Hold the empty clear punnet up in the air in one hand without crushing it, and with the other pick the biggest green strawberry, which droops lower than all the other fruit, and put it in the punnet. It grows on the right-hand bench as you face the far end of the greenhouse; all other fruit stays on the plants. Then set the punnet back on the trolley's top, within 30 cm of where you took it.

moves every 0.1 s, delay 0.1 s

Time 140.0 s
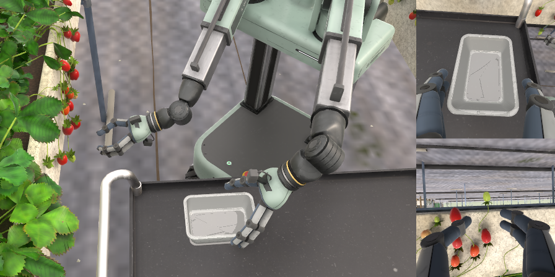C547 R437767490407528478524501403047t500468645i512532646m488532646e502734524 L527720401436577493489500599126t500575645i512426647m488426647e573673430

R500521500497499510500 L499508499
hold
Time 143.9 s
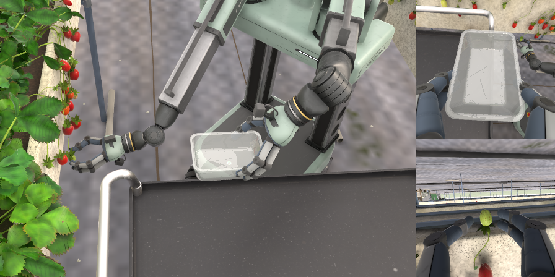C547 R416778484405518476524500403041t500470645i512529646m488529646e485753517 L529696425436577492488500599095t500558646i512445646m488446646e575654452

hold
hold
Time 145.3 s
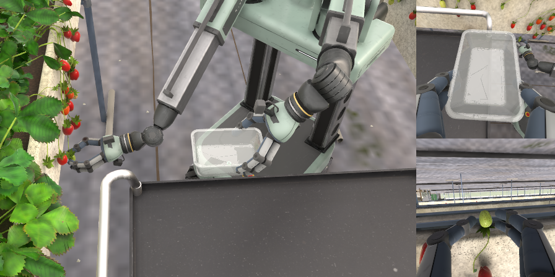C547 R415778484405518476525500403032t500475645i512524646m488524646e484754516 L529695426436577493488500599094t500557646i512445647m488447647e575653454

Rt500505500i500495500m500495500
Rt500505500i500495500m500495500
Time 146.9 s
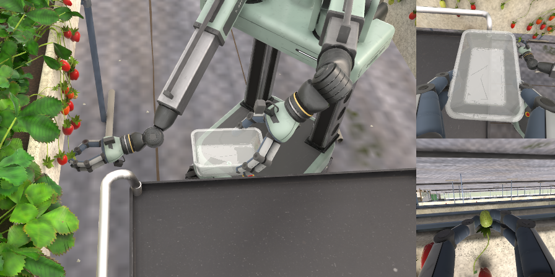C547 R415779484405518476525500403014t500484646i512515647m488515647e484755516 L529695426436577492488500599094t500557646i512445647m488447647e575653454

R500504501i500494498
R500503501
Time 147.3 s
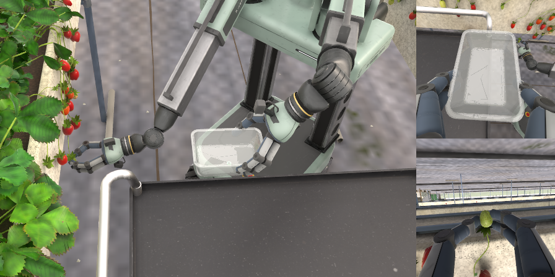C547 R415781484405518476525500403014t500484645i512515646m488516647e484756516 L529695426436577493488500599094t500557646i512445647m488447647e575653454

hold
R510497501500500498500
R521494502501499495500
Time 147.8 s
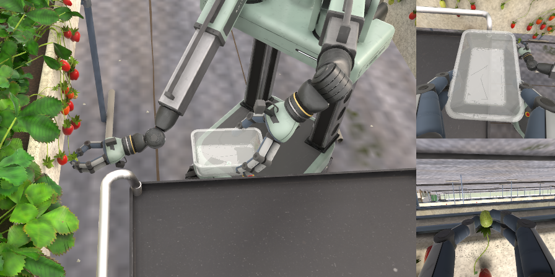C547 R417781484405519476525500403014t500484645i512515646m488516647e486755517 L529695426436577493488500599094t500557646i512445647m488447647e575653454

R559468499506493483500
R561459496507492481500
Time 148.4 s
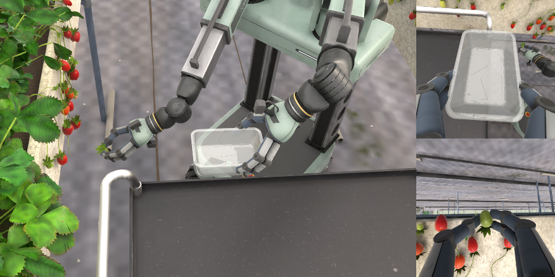C547 R442765483416546471534502406014t500484645i512515646m488516647e503726522 L529695426436577493488500599094t500557646i512445647m488447647e575653454

R545437484510490480500
R544437483510489480500
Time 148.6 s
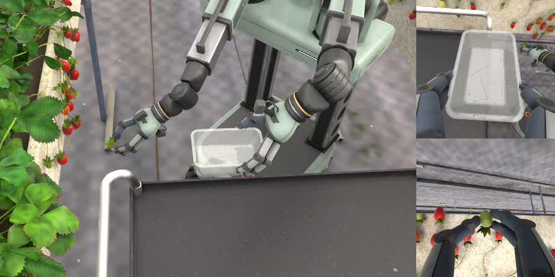C547 R450756481423556470539503408014t500484645i512515646m488516647e506713521 L529695426436577493488500599094t500557646i512445647m488447647e575653454

R544436483510489480500
R544436483510489480500
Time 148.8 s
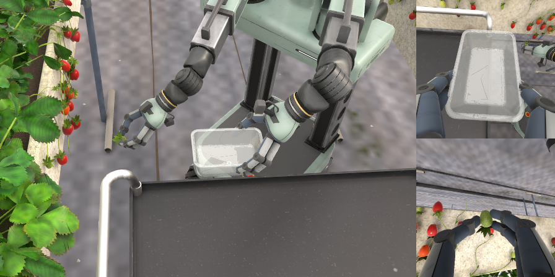C547 R455749479429563469543504410014t500484645i512515646m488516647e507701520 L529695426436577493488500599094t500557646i512445647m488447647e575653454

R544436482510489481500
R543437481509488482500
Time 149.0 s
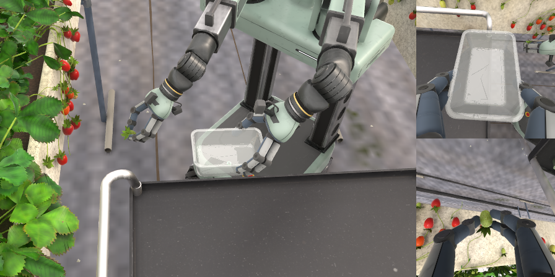C547 R464737476440574469549504413014t500484645i512515646m488516647e509689518 L529695426436577493488500599094t500557646i512445647m488447647e575653454

R542438478509486484500
R541438476508484486500
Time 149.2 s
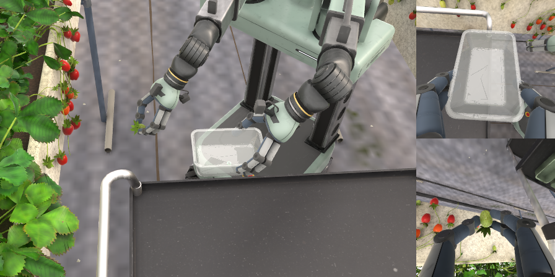C547 R470728473449581470555503416014t500484645i512515646m488516647e510678515 L529695426436577493488500599094t500557646i512445647m488447647e575653454

R540439473507482488500
R539439471505481490500
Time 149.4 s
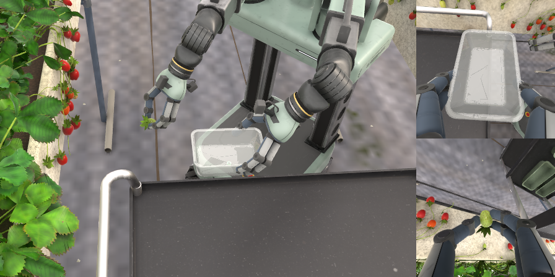C547 R477719470458586470561503421014t500484645i512515646m488516647e510668511 L529695426436577493488500599094t500557646i512445647m488447647e575653454

R538441468503479493500
R537443466502477496500
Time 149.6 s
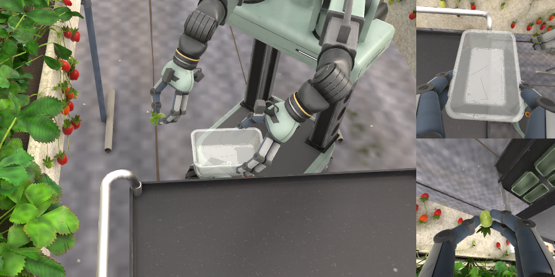C547 R483709465466589470569501427014t500484645i512515646m488516647e511659508 L529695426436577493488500599094t500557646i512445647m488447647e575653454

R535446464501475498500
R534449462499473499500
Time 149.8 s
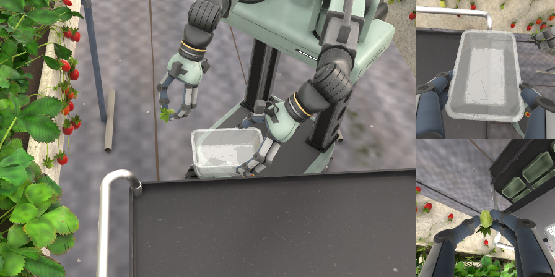C547 R488703461471590468575500434014t500484645i512515646m488516647e513651504 L529695426436577493488500599094t500557646i512445647m488447647e575653454

R532453462498473500500
R530457463498473501500
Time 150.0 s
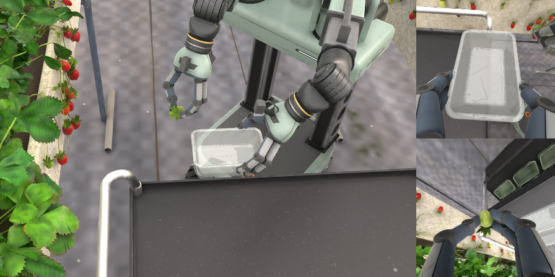C547 R495693454478591464585500447014t500484645i512515646m488516647e515644500 L529695426436577493488500599094t500557646i512445647m488447647e575653454

R528464463498473501500
R526472464497473501500
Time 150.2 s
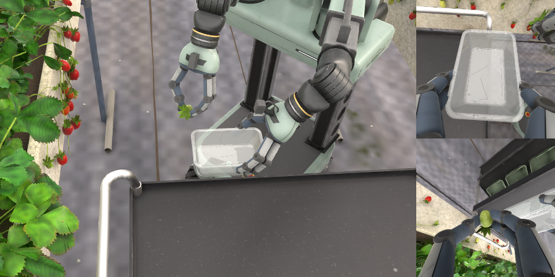C547 R500686448483590460592500460014t500484645i512515646m488516647e516638496 L529695426436577493488500599094t500557646i512445647m488447647e575653454

R523483465497473501500
R521493466497474500500
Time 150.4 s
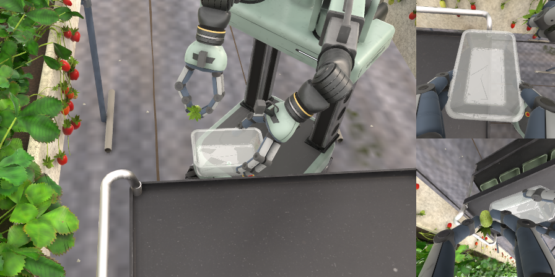C547 R503682444487590458595500470014t500484645i512515646m488516647e517634492 L529695426436577493488500599094t500557646i512445647m488447647e575653454

R519504467498475500500
R518514469498478500500
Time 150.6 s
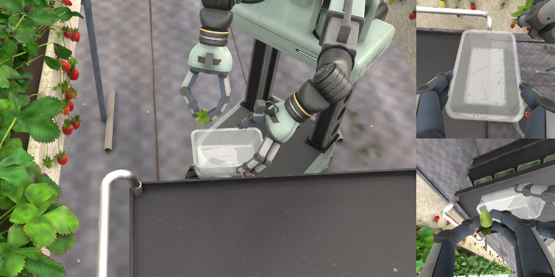C547 R508679437494589455599500487014t500484645i512515646m488516647e517633488 L529695426436577492488500599094t500557646i512445647m488447647e575653454

R517524472498482500500
R517532476498488500500
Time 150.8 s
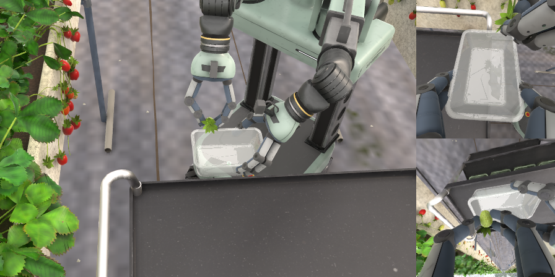C547 R511681432500589454600500500014t500484645i512515646m488516647e516634484 L529695426436577492488500599094t500557646i512445647m488447647e575653454

R516535480499493500500
R515535484
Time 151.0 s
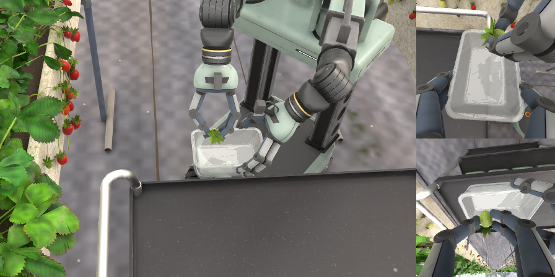C547 R513684429503589454600500507014t500484645i512515646m488516647e516638480 L529695426436577492488500599094t500557646i512445647m488447647e575653454

R511529488
R508523492t500505498i500495498m500495498
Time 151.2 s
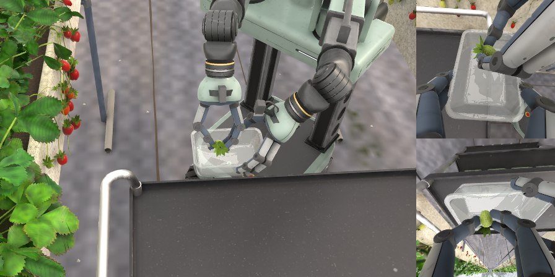C547 R516691425505588453599500511014t500484645i512515646m488516647e518643478 L529695426436577493488500599094t500557646i512445647m488447647e575653454

R505513495t500502499i500498499m500498499
R503507498t500499500i500501500m500501500
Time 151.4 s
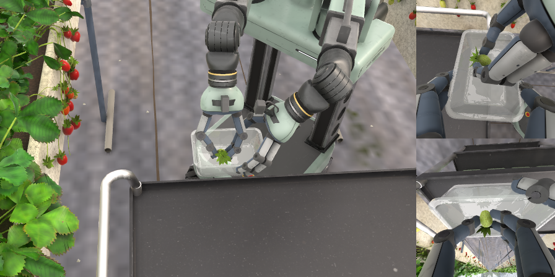C547 R518695423505588453599500511014t500484645i512515646m488516647e519646476 L529695426436577493488500599094t500557646i512445647m488447647e575653454

Rt500497500i500504500m500504500
Rt500495500i500505500m500505500
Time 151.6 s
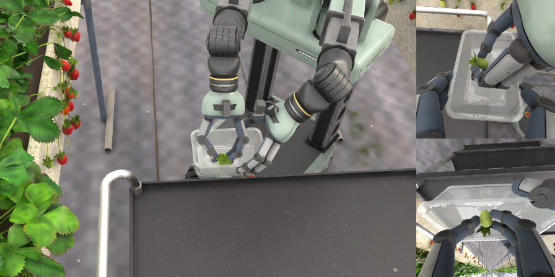C547 R519697423505588453599500511016t500483646i512516646m488516647e520648476 L529695426436577493488500599094t500557646i512445647m488447647e575653454

Rt500494500i500507500m500507500
Ri500505500m500504500
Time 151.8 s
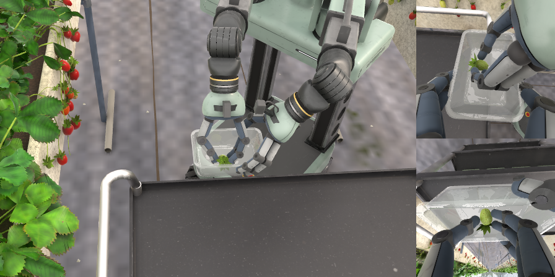C547 R519697423505588453599500511021t500480646i512518646m488519647e520648476 L529695426436577493488500599094t500557646i512445647m488447647e575653454

Rt500498500
hold
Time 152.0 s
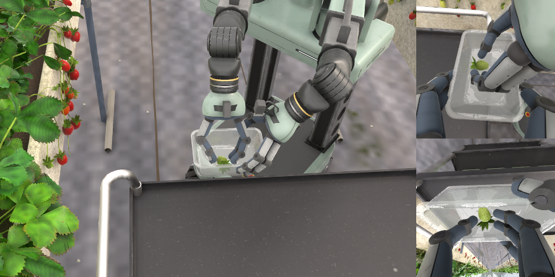C547 R519697423505588453599500511028t500477646i512522647m488522647e520648476 L529695426436577493488500599094t500557646i512445647m488447647e575653454

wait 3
R499498501
hold
hold
R496490504
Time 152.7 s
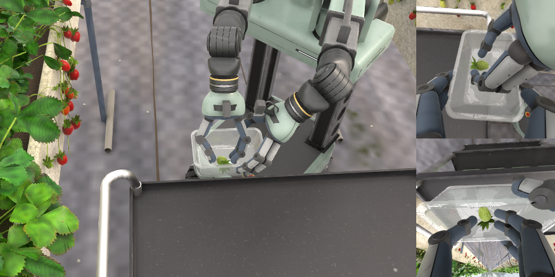C547 R519697423505588453599500511029t500476646i512523646m488522647e520648476 L529695426436577493488500599094t500557646i512445647m488447647e575653454

R493480509
R487465516
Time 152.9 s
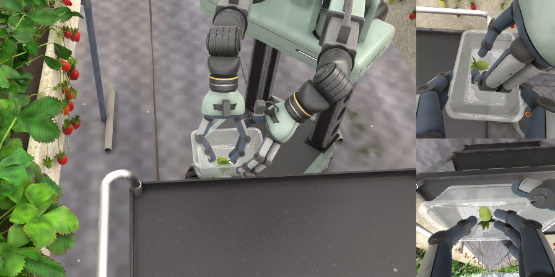C547 R518696423505588453599500511029t500476646i512523646m488522647e520648476 L529695426436577493488500599094t500557646i512445647m488447647e575653454

R482455525 L500499499
R478453538 L500503494
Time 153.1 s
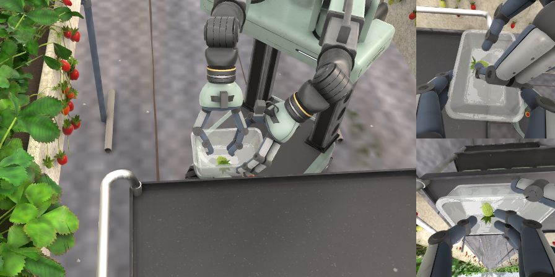C547 R517692425505588453599500511029t500476646i512523646m488522647e518644477 L529695426436577493488500599094t500557646i512445647m488447647e575653454

R476459551t500494500i500505500m500506500 L501509486
R477468560t500489500i500510500m500511500 L502517474
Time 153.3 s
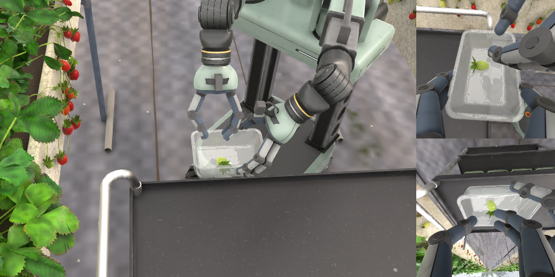C547 R513683431505588453599500511029t500476646i512523646m488523647e516638482 L529696425436577493488500599094t500557646i512445647m488447647e575654453

R479476562 L503525464
R483483553m500506500 L504533456
